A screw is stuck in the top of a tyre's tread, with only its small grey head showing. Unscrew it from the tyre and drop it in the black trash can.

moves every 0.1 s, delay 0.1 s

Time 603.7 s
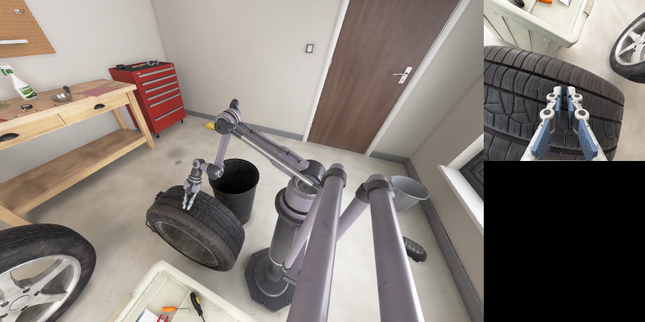C539 R427678375468585457405470511009

hold
hold
R500508502
R500510502
R500511502
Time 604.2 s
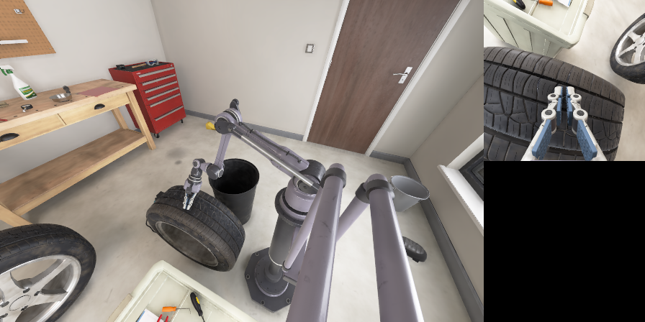C539 R427677374469584456405470511006

hold
hold
R500511502503492498500
R501511501503484497500
R501511501503481497500
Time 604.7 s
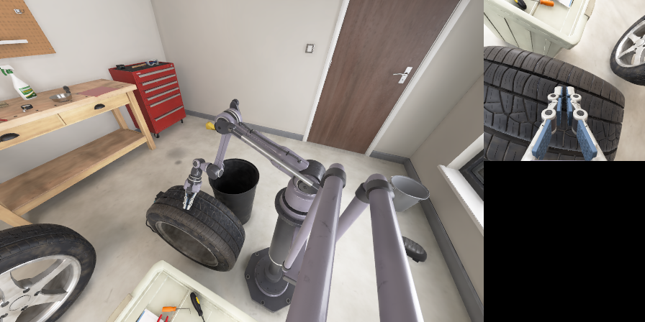C539 R427677374469584456405470510005

R501511502503482497500
R501511501503489497500
hold
hold
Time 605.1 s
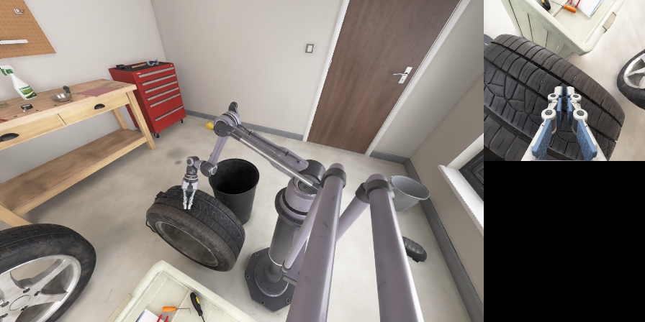C539 R427677375483586451405472484005

R501511501503492498500
R501511502503484498500
R501511502503481498500
R501511503504481498500
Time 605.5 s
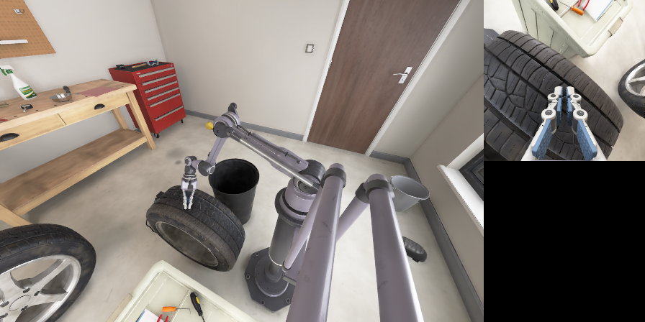C539 R428677375489586451408473473005

R501511503504481498500
R500511503504481498500
R500511503505481499500
R500511504504483499500
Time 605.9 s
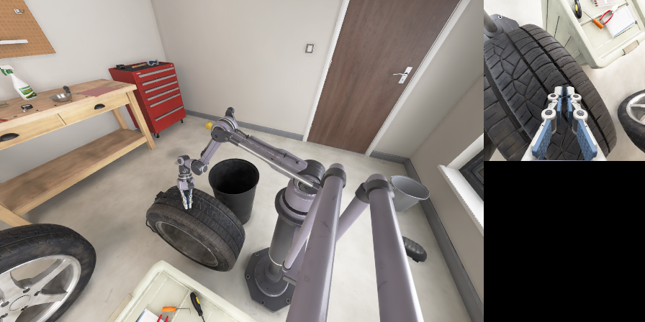C539 R428677375502587451417474450005

R500511503503490499500
R500511503503496500500
R500511503503499500500
hold
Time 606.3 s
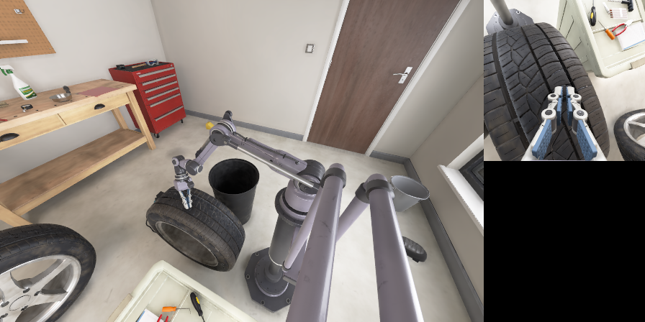C539 R428677375512588454429476434005

R500511503503499499500
R501511503504492499500
R501511503504485499500
R501511504504482499500
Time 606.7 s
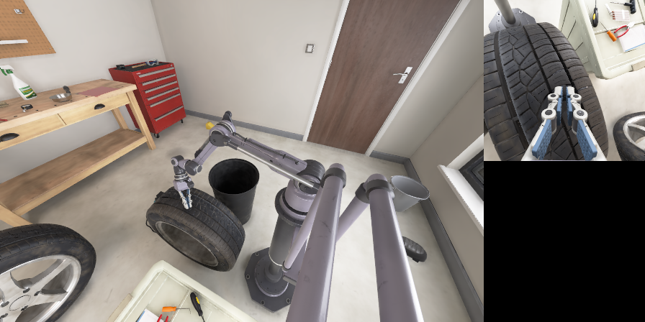C539 R427677376515588456432476430005

R501511504504482499500
R500511504505482499500
R500511505505481499500
R500511505504481500500
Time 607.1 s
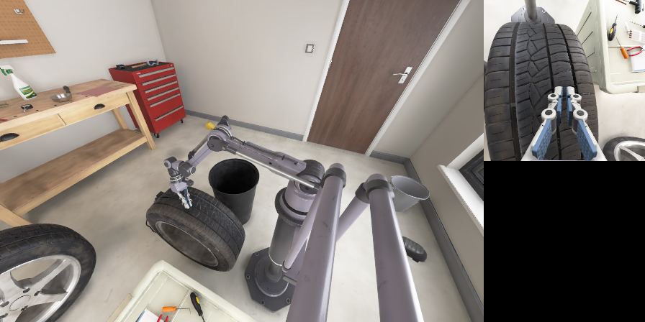C539 R427677376527589464453479414005

R500511505504483500500
R500511505504489500500
hold
hold
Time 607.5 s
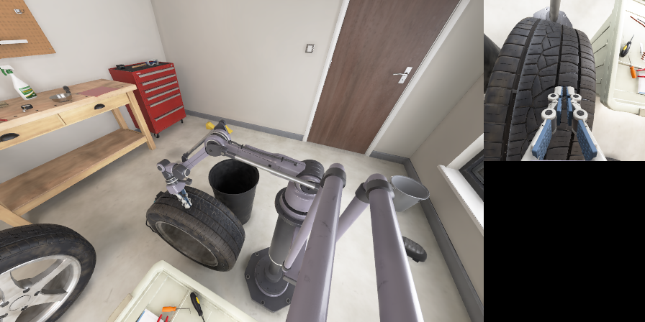C539 R427677376535590472474481406005

hold
R501511504504492500500
R500511504504485500500
R500511505504482500500
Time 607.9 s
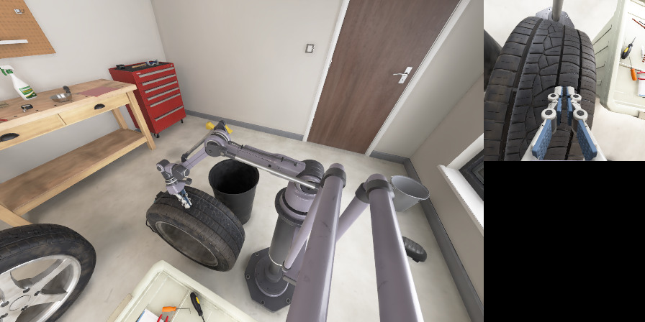C539 R427677376536590475480481404005

R500511505504481500500
R499511505505481500500
R499511505505481501500
R499511505504481501500
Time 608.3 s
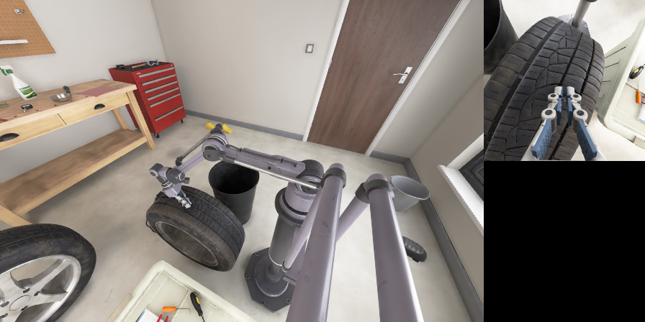C539 R427677377542590486503483401005

R499511505504483501500
R499511505503489501500
R500511505
hold
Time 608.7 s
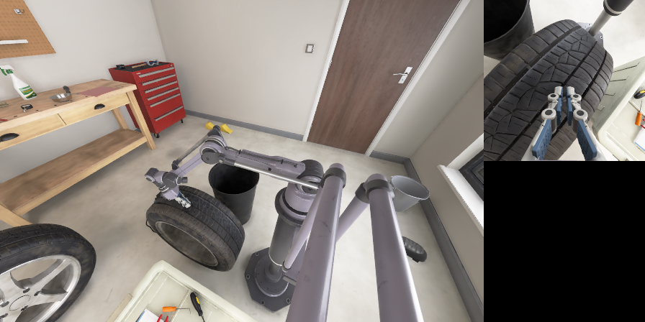C539 R426677377544590500528486405005

hold
R501511503503492501500
R500511502504484500500
R500511502503481500500
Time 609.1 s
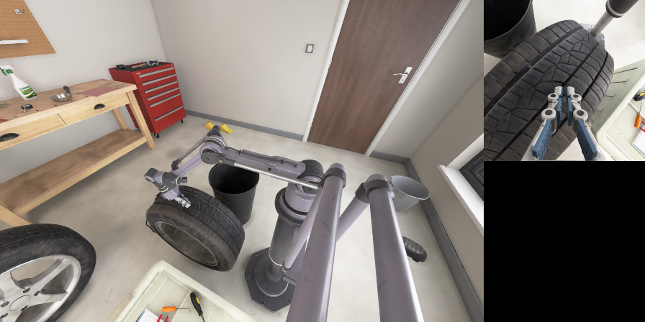C539 R426677377544590503533487407005

R500511503503481501500
R500511503503480501500
R499511503502482500500
R500511503502489500500
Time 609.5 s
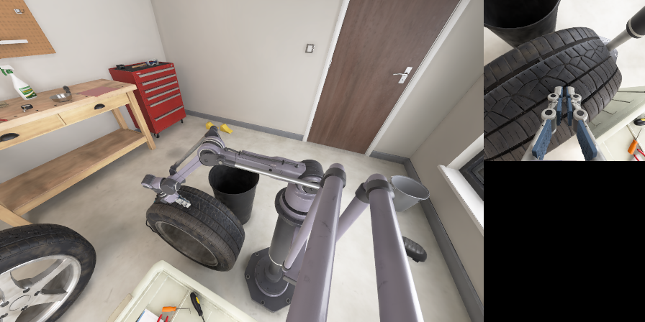C539 R425677377542589518558489419005

R500511503501495501500
hold
hold
R500511502502492502500
